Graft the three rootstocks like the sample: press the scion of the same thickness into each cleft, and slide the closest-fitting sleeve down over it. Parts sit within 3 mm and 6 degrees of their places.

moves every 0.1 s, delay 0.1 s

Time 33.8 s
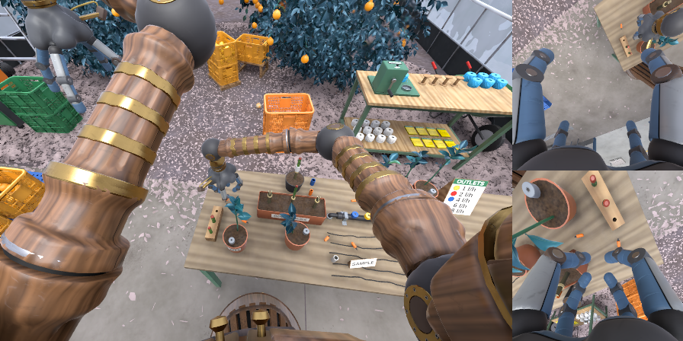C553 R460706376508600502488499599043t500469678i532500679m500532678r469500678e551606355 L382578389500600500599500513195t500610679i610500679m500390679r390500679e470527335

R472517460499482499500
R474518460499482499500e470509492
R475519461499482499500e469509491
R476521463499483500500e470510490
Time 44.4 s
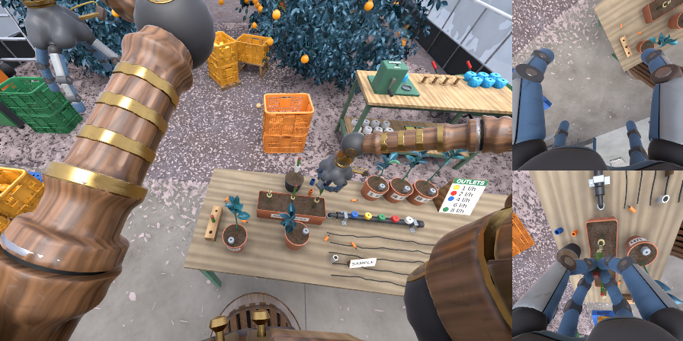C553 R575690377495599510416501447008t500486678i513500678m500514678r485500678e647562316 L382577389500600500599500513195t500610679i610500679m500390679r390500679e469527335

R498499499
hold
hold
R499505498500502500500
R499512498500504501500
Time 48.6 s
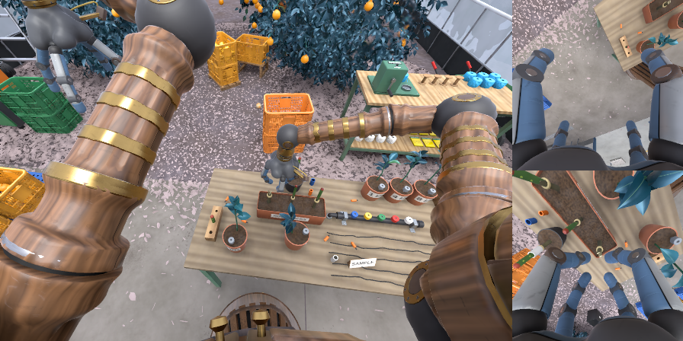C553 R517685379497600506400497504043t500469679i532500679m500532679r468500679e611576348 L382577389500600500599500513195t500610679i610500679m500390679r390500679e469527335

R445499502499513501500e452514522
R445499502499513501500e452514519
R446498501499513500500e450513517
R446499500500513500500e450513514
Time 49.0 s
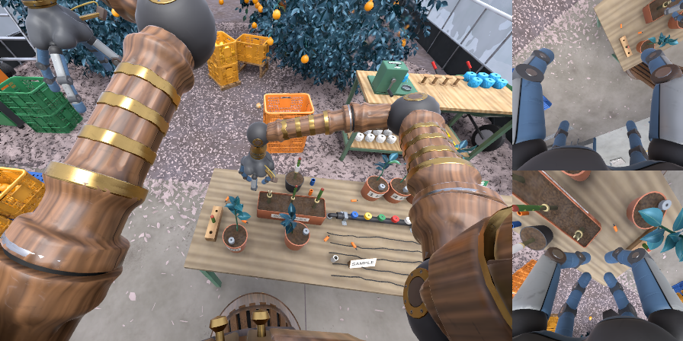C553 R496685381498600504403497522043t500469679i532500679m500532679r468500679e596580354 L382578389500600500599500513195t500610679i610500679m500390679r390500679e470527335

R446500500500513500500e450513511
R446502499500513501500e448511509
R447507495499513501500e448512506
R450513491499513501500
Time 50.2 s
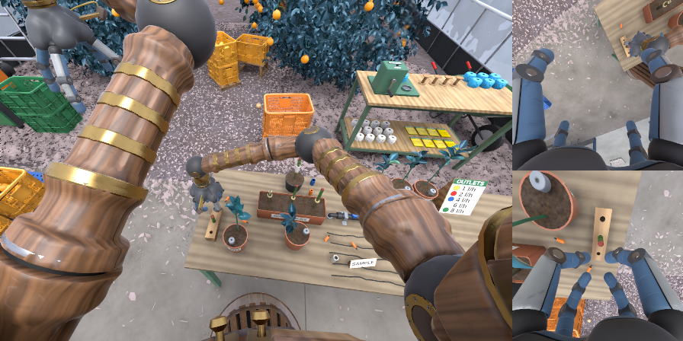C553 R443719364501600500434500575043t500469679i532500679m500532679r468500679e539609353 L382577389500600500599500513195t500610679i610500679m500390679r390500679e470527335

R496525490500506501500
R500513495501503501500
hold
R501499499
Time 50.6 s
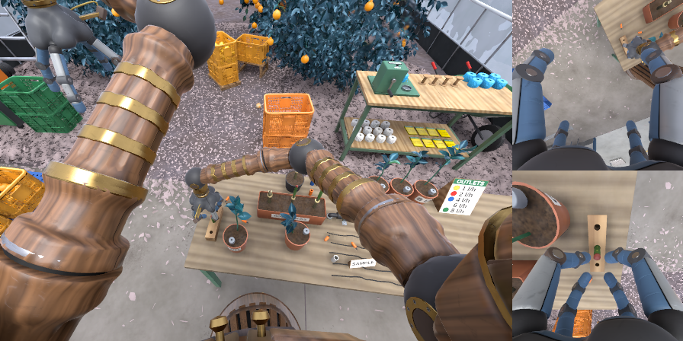C553 R442726362500600500439500579043t500469679i532500679m500532679r468500679e537614350 L382577389500600500599500513195t500610679i610500679m500390679r390500679e470527335

hold
hold
hold
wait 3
R503499499
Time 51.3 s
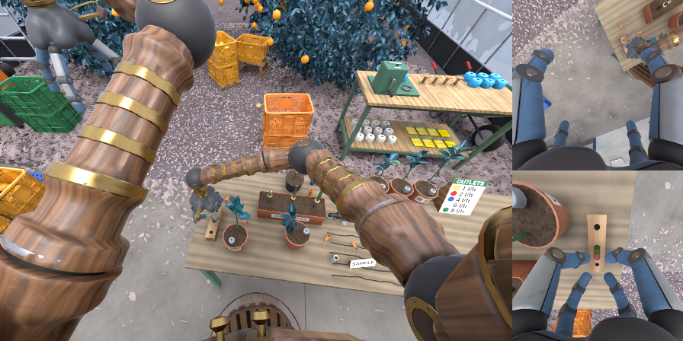C553 R442726362500600500438500579043t500469679i532500679m500532679r468500679e537614350 L382577389500600500599500513195t500610679i610500679m500390679r390500679e470527335

hold
hold
hold
R502512499
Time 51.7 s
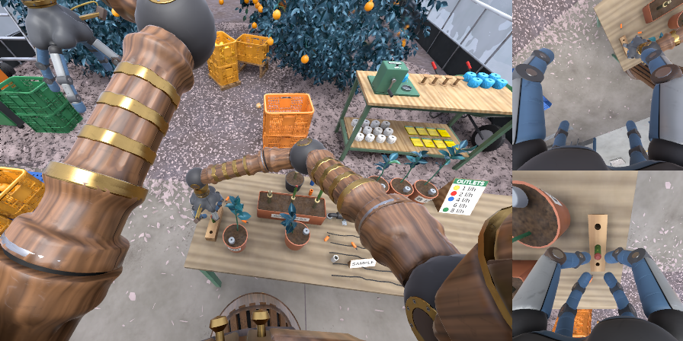C553 R443726362500600500438500579043t500469679i532500679m500532679r468500679e538614350 L382577389500600500599500513195t500610679i610500679m500390679r390500679e470527335

R503523499e492511493
R502527498e490512492
R501525499500500500500
R501521499
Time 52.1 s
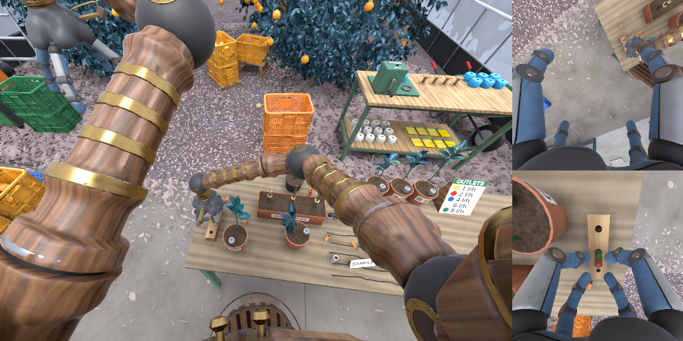C553 R443736362500600500438500579043t500469679i532500679m500532679r468500679e535617348 L382577389500600500599500513195t500610679i610500679m500390679r390500679e470527335

R501514499
R502507499
R501501499
hold
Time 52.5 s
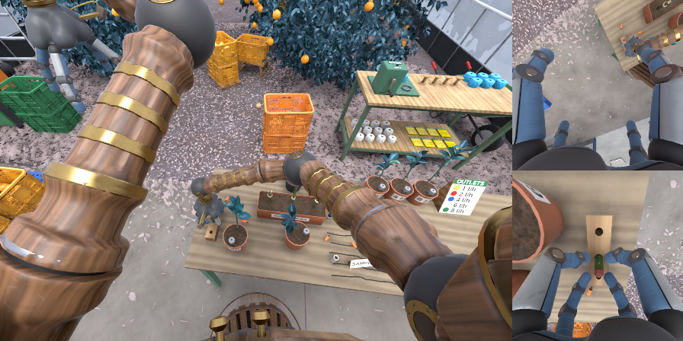C553 R443742362500600500438500579043t500469679i532500679m500532679r468500679e533621345 L382577389500600500599500513195t500610679i610500679m500390679r390500679e470527335

Rt500503500i497500500m500497500r503500500
R501499499t500505500i495500500m500495500r506500500
Rt500505500i495500500m500495500
Rt500505500i495500500m500495500r506500500
Rt500505500i495500500m500495500r506500500
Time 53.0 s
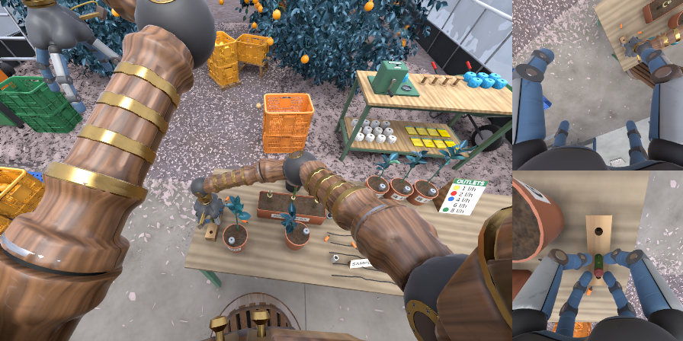C553 R443742362500600500438500579035t500473679i528500679m500528679r473500679e533621345 L382577389500600500599500513195t500610679i610500679m500390679r390500679e470527335

Rt500505500i495500500m500495500r506500500
Rt500505500i494500500m500494500r506500500
Rt500505500i494500500m500494500r506500500
Rt500505500i494500500m500494500r506500500
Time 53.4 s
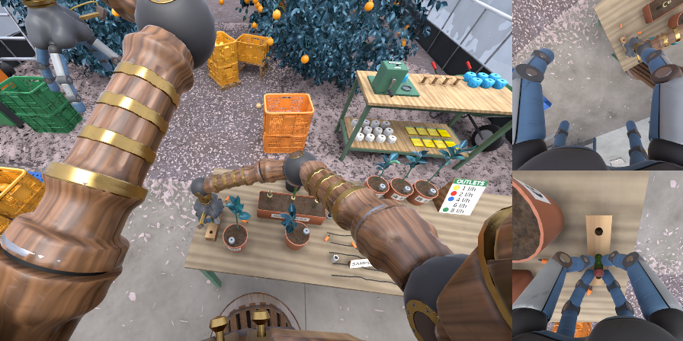C553 R443742362500600500438500579021t500480679i521500679m500521679r480500680e533621345 L382577389500600500599500513195t500610679i610500679m500390679r390500679e470527335

Rt500505500i494500499m500494499r507500499
Rt500505500i496500499m500496499r504500499
Rt500507496i488500494m500488494r512500493
Rt500514490i477500485m500477485r523500485
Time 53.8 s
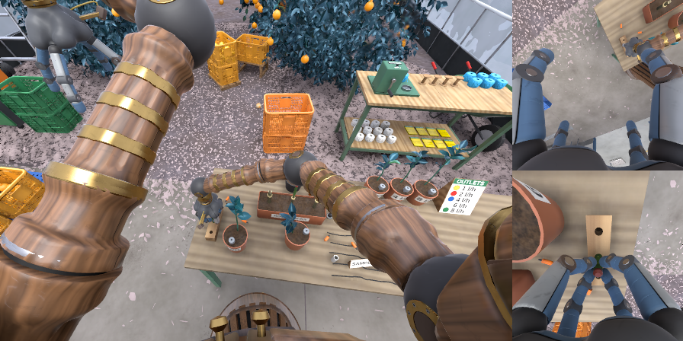C553 R443742362500600500438500579014t500484680i518500680m500518680r484500680e533621345 L382577389500600500599500513195t500610679i610500679m500390679r390500679e470527335

Rt500520486i469500478m500469478r531500478
R501498499i470500479m500470479
R501491499i471500480m500471480
R501483499
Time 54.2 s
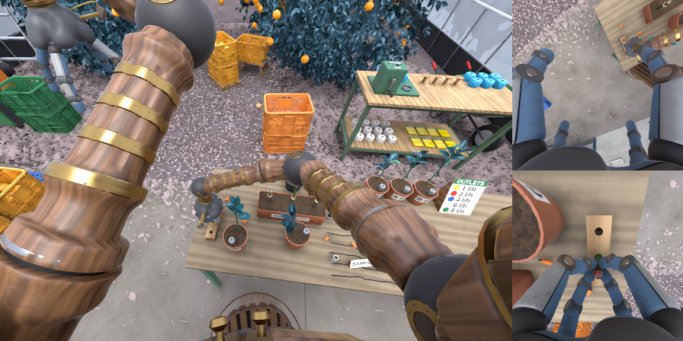C553 R443742362500600500438500579011t500485678i516500679m500516678r485499679e533621345 L382577389500600500599500513195t500610679i610500679m500390679r390500679e470527335

R501476499e505487508
R501472498e505485509
R501473499e505487507
R501478499e503490505
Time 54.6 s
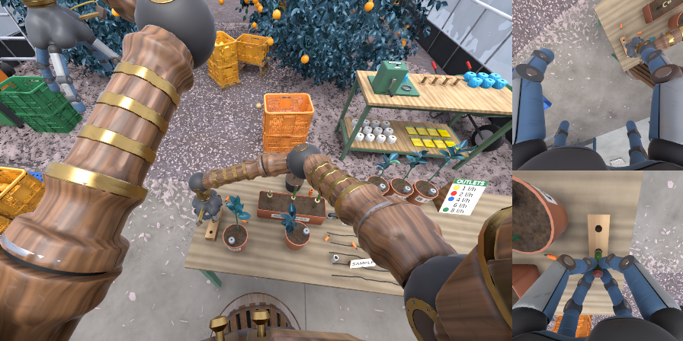C553 R443731362500600500438500579011t500485678i516500679m500516678r485499679e537615350 L382577389500600500599500513195t500610679i610500679m500390679r390500679e470527335

R501487499
hold
hold
hold
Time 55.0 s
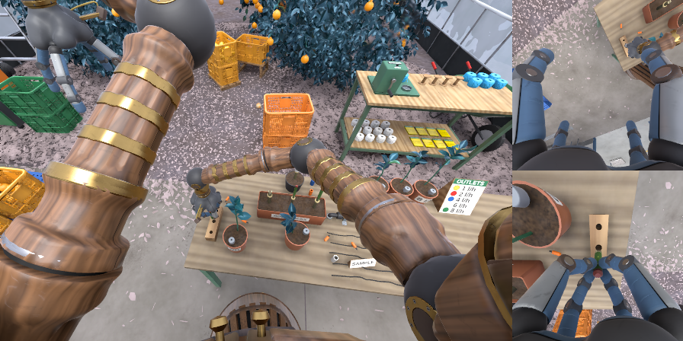C553 R443726362500600500438500579011t500485678i516500679m500516678r485499679e538613351 L382578389500600500599500513195t500610679i610500679m500390679r390500679e470527335

R503492510500494500500
R507484522500489501500
R511477532500486501500
R513475536500484500500e506481509
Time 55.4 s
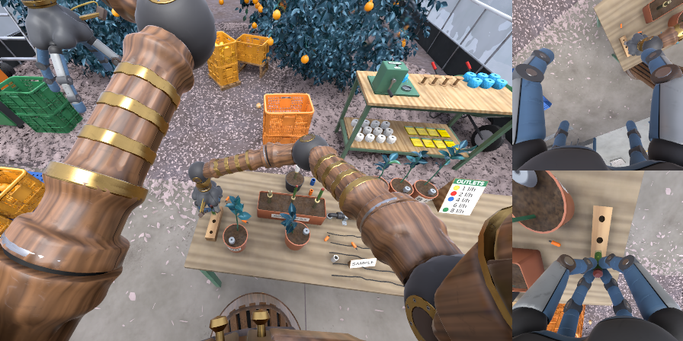C553 R446721371500600500428500569011t500485678i516500679m500516678r485499679e541609353 L382578389500600500599500513195t500610679i610500679m500390679r390500679e470527335

R513474536500483500500e504479509
R515474534500483500500
R518475530500483500500
R522477524501482500500
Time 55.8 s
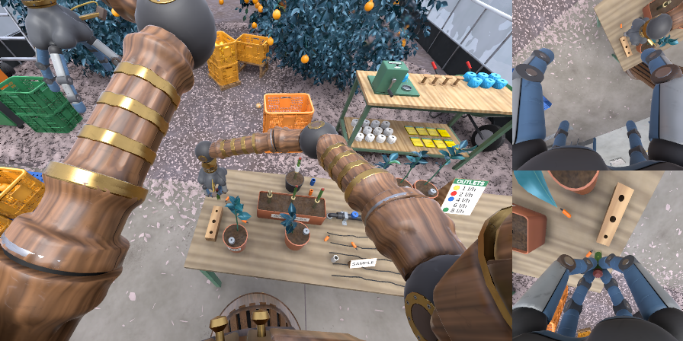C553 R452710386499600500412500547011t500485678i516500679m500516678r485499679e546601356 L382578389500600500599500513195t500610679i610500679m500390679r390500679e470527335

R527479517501482500500
R532482509500483500500e527487505
R536483503500483500500i471499480m501471480r529502479e532486504
R538484499500482500500e536487502
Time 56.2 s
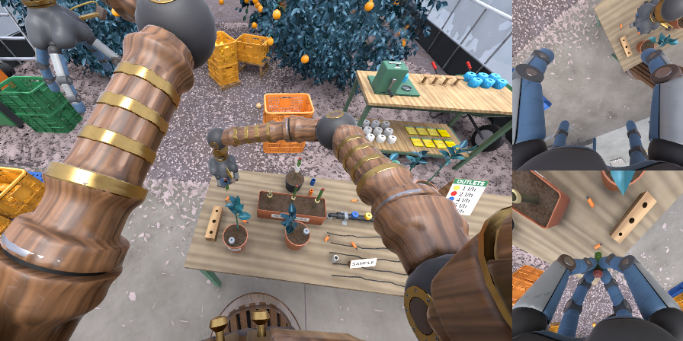C553 R466701392499600501402499522011t500485678i516500679m500516678r485499679e559594359 L382577389500600500599500513195t500610679i610500679m500390679r390500679e470527335

R539484496500483500500e536487501
R539485494500483500500e536488499
R539485494500483500500e536488497
R539485493500483499500e534487496
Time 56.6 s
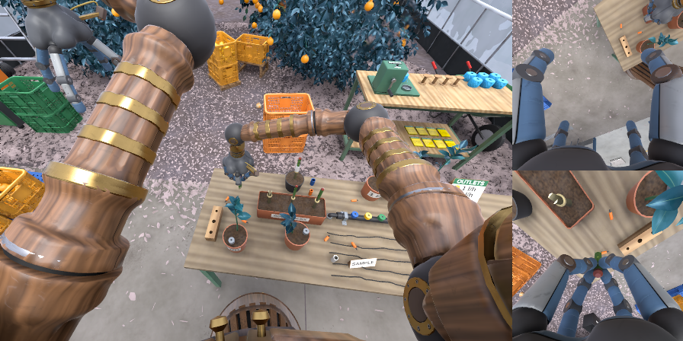C553 R483695390498600501400498494011t500485678i516500679m500516678r485500678e577588359 L382578389500600500599500513195t500610679i610500679m500390679r390500679e470527335

R539486493500482499500e535488494
R539487493500482500500e534487493
R538488493500483500500e532487492
R536489493500483499500e530487491
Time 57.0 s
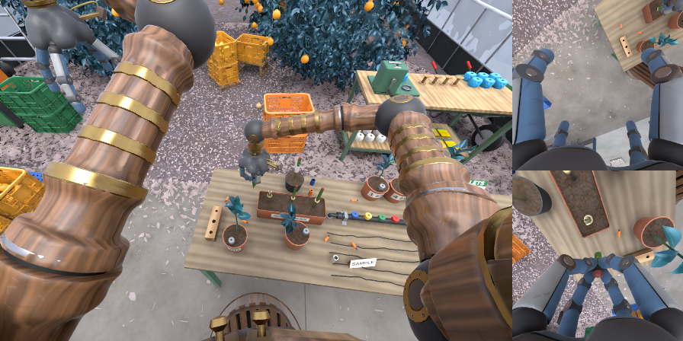C553 R500689387497600502406498467011t500485678i516500679m500516678r485500678e594581355 L382577389500600500599500513195t500610679i610500679m500390679r390500679e470527335

R534492493500483499500e526489491
R531496494500483500500
R523502495500485500500
R515507496500488499500
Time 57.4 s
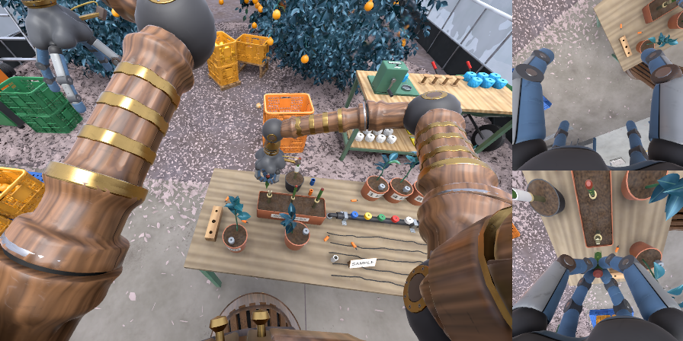C553 R513687386497600502416499446011t500485678i516500679m500516678r485500678e604577352 L382577389500600500599500513195t500610679i610500679m500390679r390500679e469527335

R507506498500494499500
hold
hold
Rr529501481
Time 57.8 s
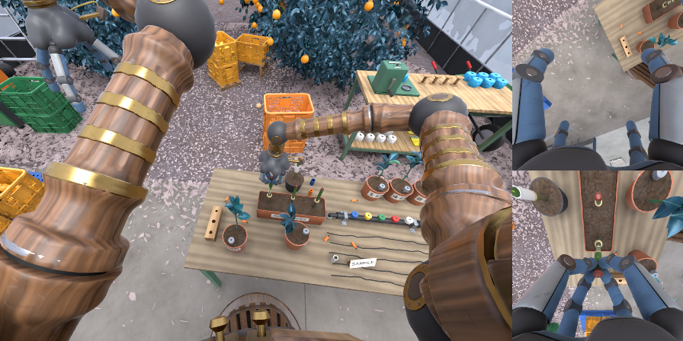C553 R516690385498600502420499440011t500485678i516500679m500516678r485500678e607577350 L382577389500600500599500513195t500610679i610500679m500390679r390500679e469527335

hold
hold
hold
hold
hold
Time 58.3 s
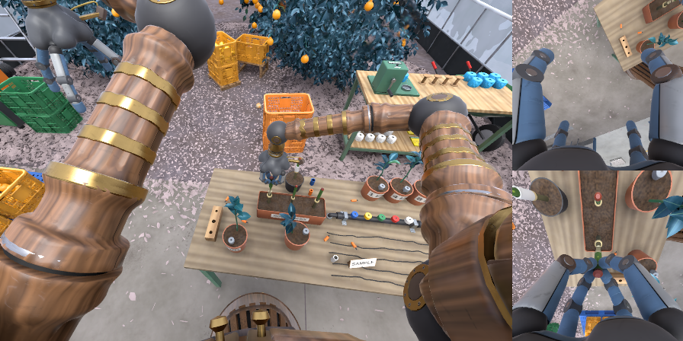C553 R515689385498600502420499440011t500485678i516500679m500516678r485499679e607577350 L382577389500600500599500513195t500610679i610500679m500390679r390500679e469527335

R498500499
hold
R498499498
hold
hold
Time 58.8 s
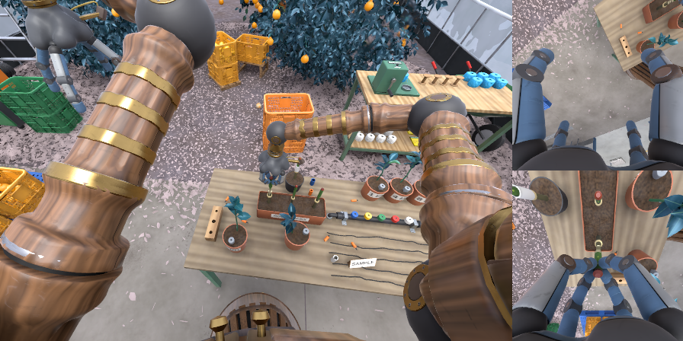C553 R515690385498600502420499440011t500485678i516500679m500516678r485499679e607578350 L382577389500600500599500513195t500610679i610500679m500390679r390500679e470527335

R500505498
R500512498
R499515498
R499514498501500500500e495510501
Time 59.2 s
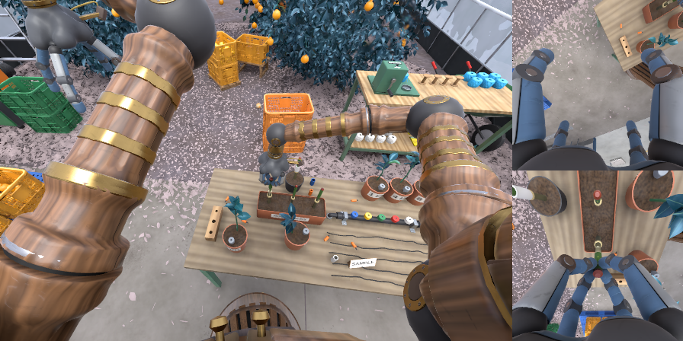C553 R515693385498600501420499440011t500485678i516500679m500516678r485499679e606581350 L382577389500600500599500513195t500610679i610500679m500390679r390500679e470527335

R499514498e495509501
R499514499e495509501
R499512499e495509501
R499510498e495508501
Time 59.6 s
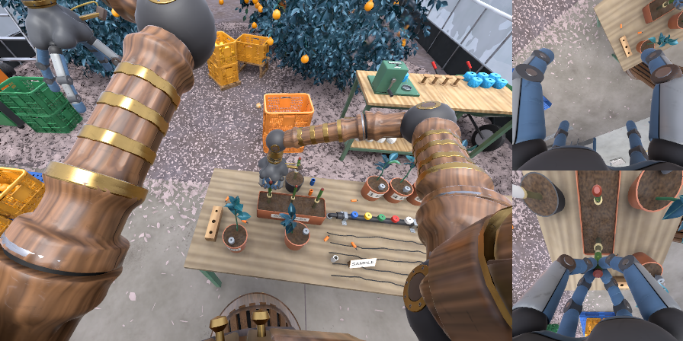C553 R515700385498600502420499440011t500485678i516500679m500516678r485499679e605584350 L382577389500600500599500513195t500610679i610500679m500390679r390500679e470527335

R499510498
R499513498
R499514498m500471481r530501480
hold
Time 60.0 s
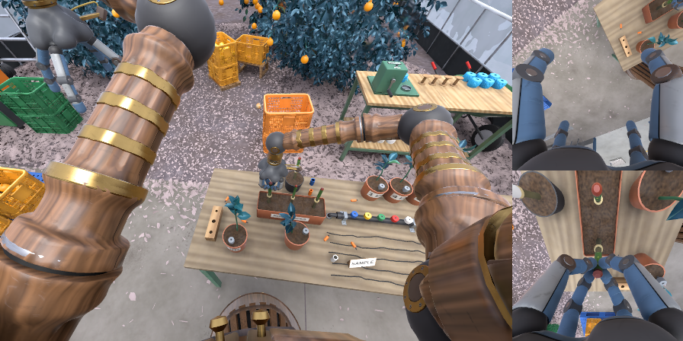C552 R515701386498600503420500440011t500485678i516500678m500515678r485499678e604585351 L382577390500600500599500513195t500610679i610500679m500390679r390500679e469527336

hold
hold
R499507498
R499501498
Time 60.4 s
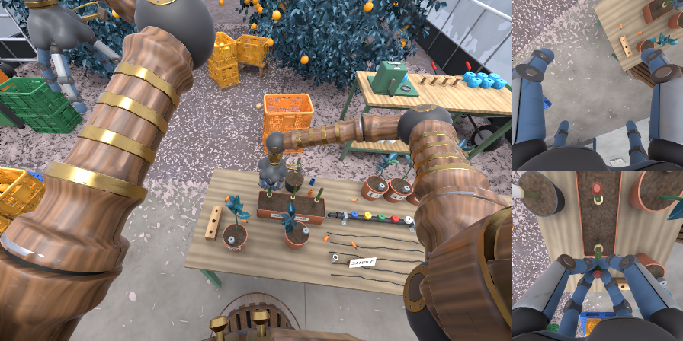C552 R515701386498600503420500440011t500485678i516500678m500515678r486499678e604585352 L382578390500600500599500513195t500610679i610500679m500390679r390500679e469528337

R499498498
R499496498
R499496498
hold
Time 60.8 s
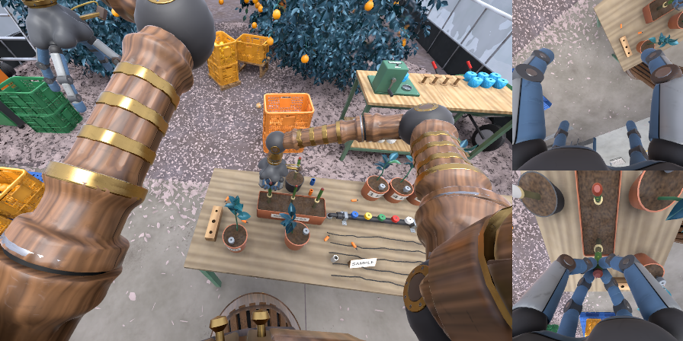C553 R515701385498600502420499440011t500485678i516500678m500516678r485499679e605584350 L382577389500600500599500513195t500610679i610500679m500390679r390500679e469527335

hold
hold
R499497498t500515491i477500486m500477486r523501485
Rt500505497i492500496m500492496r508500496
R499489498t500499500i501500500m500501500r499500500
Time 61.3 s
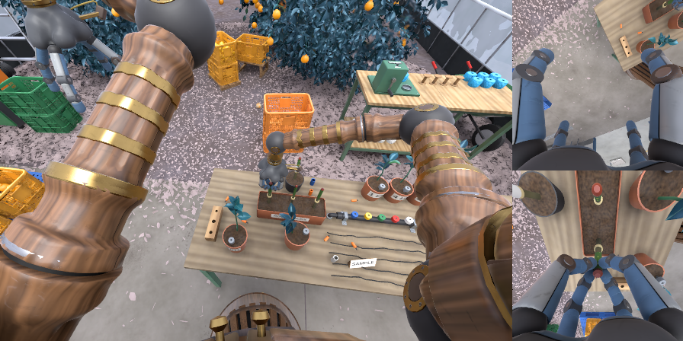C553 R515701385498600502420499440012t500484678i517500679m500516679r485499679e605584350 L382577389500600500599500513195t500610679i610500679m500390679r390500679e470527335

R499478499500501500500t500499500m500501500r499500500e500488502
R502469501t500499499i501500499m500501499r499500499e504481501
R507469505500502500500t500498499i501500499m500502499r498500499e507481499
R519479513499504500500t500494500i506500500m500506500r492500500
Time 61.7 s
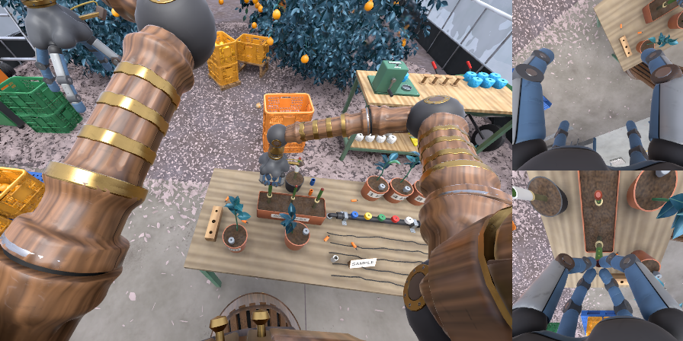C553 R517689386497600503419499441016t500482678i518500678m500518678r483499678e608577350 L382577389500600500599500513195t500610679i610500679m500390679r390500679e470527335

R530491522499506500500t500488501i512500501m500512501r487501501
R537504526499506500500t500488501i512500501m500512501r487501501
R540515526499506499500e510509493
R541523520500506499500r496500500e509512493
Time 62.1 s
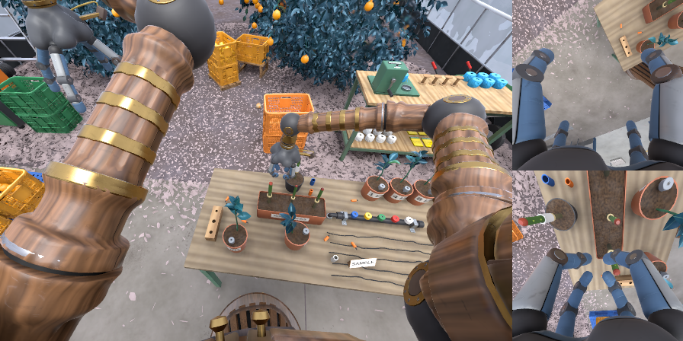C553 R532690397498600501414499449041t500469679i530500679m500530679r470500679e615577346 L382577389500600500599500513195t500610679i610500679m500390679r390500679e469527335

R539527513501506499500m500502500e512516490
R537531501500506499500e513519488
R536533491500506499500e513521487
R536534489501506500500e515519485
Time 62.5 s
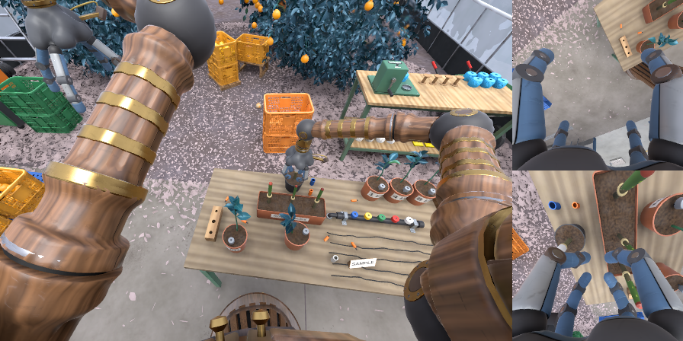C553 R549704399499600500410499457044t500468679i532500679m500532679r469500679e622584340 L382577389500600500599500513195t500610679i610500679m500390679r390500679e469527335

R539532493501505499500
R540528503500503499500
R539526514500503500500
R535530518500504499500e494522498
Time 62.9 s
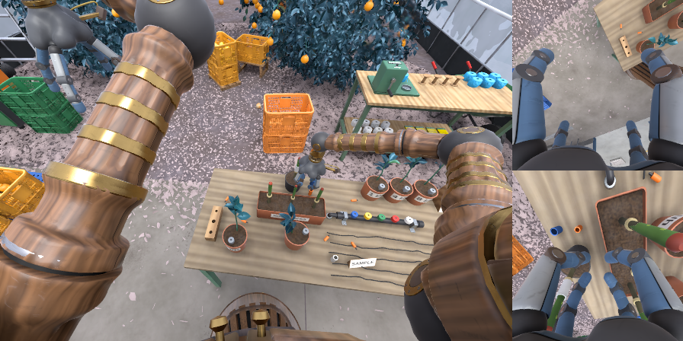C553 R565716400499600501407499462044t500468679i532500679m500532679r469500679e626590335 L382577389500600500599500513195t500610679i610500679m500390679r390500679e469527335

R529535518500504499500e486525503
R521538517501504499500e481529504
R515539514501504499500e477532504
R508533509501504499500e478528504
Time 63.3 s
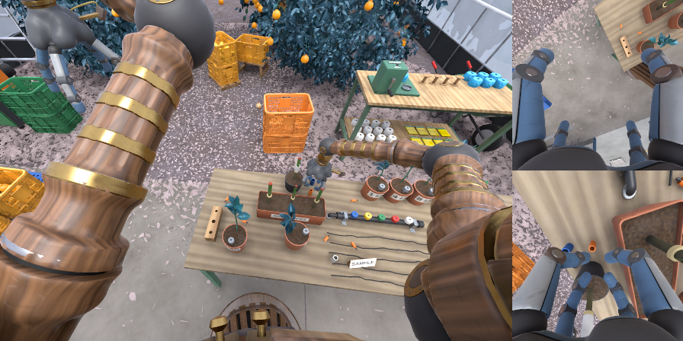C553 R578733408499600500405499468044t500468679i532500679m500532679r469500679e623601334 L382578389500600500599500513195t500610679i610500679m500390679r390500679e469527335

R503524504e482521503
R500512500501501499500e488512503
R499502499
hold
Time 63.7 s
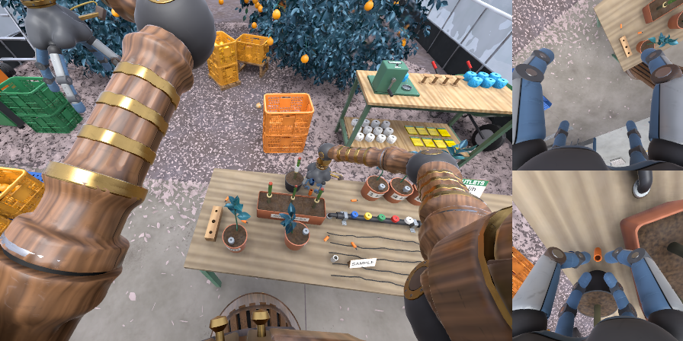C553 R580742410500600500404500471044t500468679i532500679m500532679r469500679e617609334 L382577389500600500599500513195t500610679i610500679m500390679r390500679e469527335

hold
hold
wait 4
R498498499
hold
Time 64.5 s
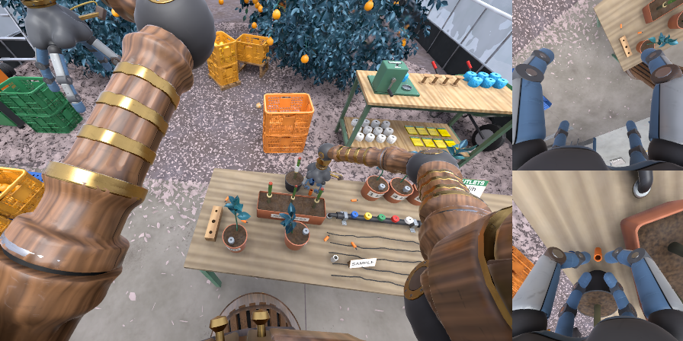C553 R580742411500600500404500471044t500468679i532500679m500532679r469500679e617609334 L382577389500600500599500513195t500610679i610500679m500390679r390500679e469527335

hold
hold
R499509498
R499520498500501500500
R499524497
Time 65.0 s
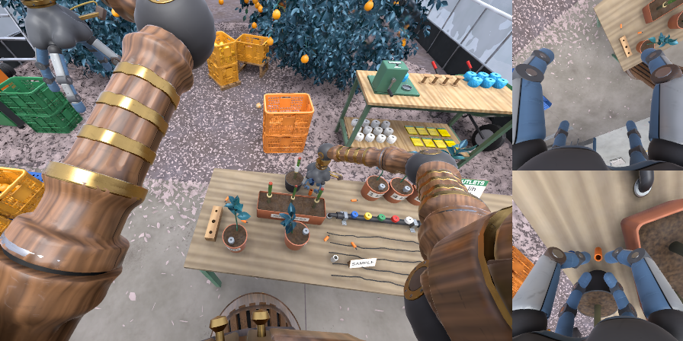C553 R579744411500600500404500471044t500468679i532500679m500532679r469500679e616610335 L382577389500600500599500513195t500610679i610500679m500390679r390500679e469527335

R500521498
R499517499
R499512498e485510503
R500506498
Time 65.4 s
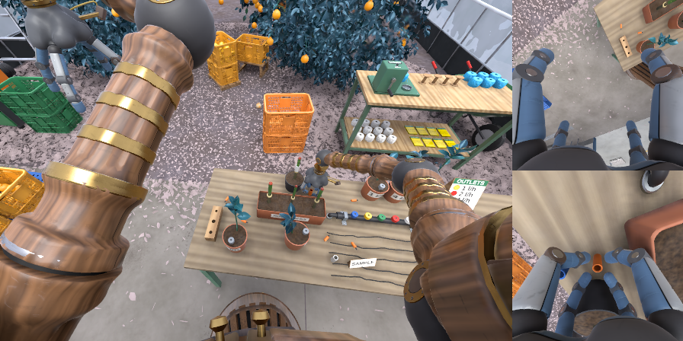C553 R579755410500600500404500472044t500468679i532500679m500532679r469500679e609618334 L382577389500600500599500513195t500610679i610500679m500390679r390500679e469527335

hold
hold
Rt500503500i497500500m500497500r503500500
Rt500505500i494500500m500495500r505500500
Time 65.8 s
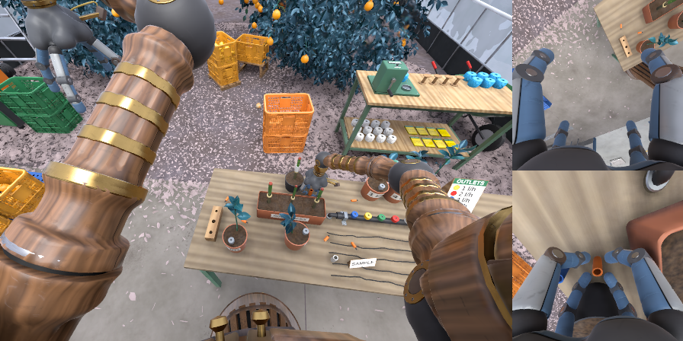C553 R580756410500600500404500472043t500469679i531500679m500531679r469500679e609619334 L382577389500600500599500513195t500610679i610500679m500390679r390500679e469527335

Rt500505500m500495500r505500500
Rt500505500i494500500m500494500r506500500
Rt500505500i494500500m500494500r506500500
Rt500505500i494500500m500494500r506500500
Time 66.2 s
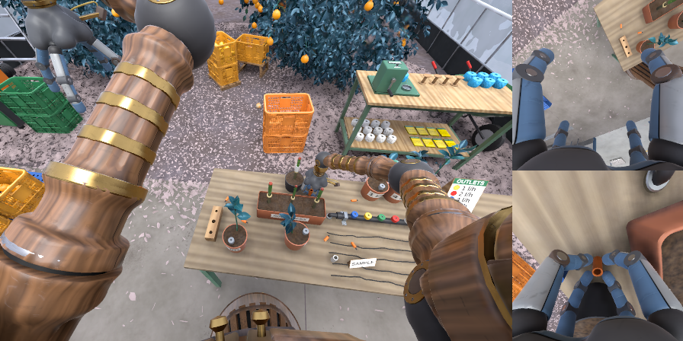C553 R580756410500600500404500472031t500475679i525500679m500525679r475500679e609619334 L382577389500600500599500513195t500610679i610500679m500390679r390500679e469527335

Rt500505500i494500500m500494500r506500500
Rt500505500i494500500m500494500r506500500
Rt500505500i493500499m500494499r506500499
Rt500505500i493500499m500494499r507500499
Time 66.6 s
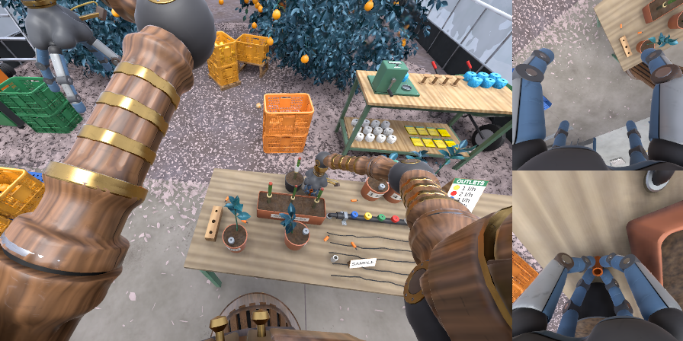C553 R580756410500600500404500472018t500481679i518500680m500519680r481500680e609619334 L382577389500600500599500513195t500610679i610500679m500390679r390500679e469527335

Rt500503498i494500497m500495497r506500497
Rt500508495i486500492m500487493r514500492
Rt500513491i478500486m500479487r522500486
Rt500515491i476500485m500478486r523500485
R499496499t500514492
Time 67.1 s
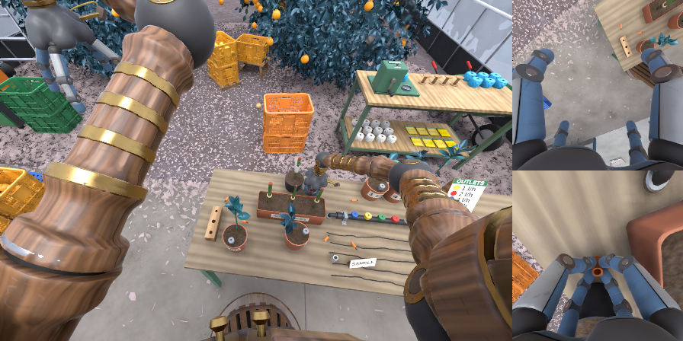C553 R580756410500600500404500472014t500483678i516500680m500517679r483500679e609619334 L382577389500600500599500513195t500610679i610500679m500390679r390500679e469527335

R499488499r522500486
R499479499
R499474498
R499474498
